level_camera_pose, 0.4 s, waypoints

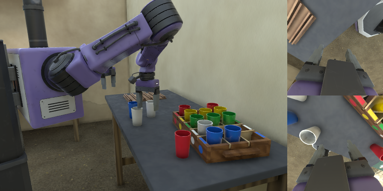R 12 266 871, 0 100 -1, 84 -1 -55, 75. L -234 255 1312, 0 100 0, -58 0 -82, 74. Base. Camera 384, -1 24 97, 100 3 0
R503567468500600499584499445075 L442564578500600500442500418074 B500500500

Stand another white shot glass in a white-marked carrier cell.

R490567487499600500582500442075 L441564578500600500442500418074
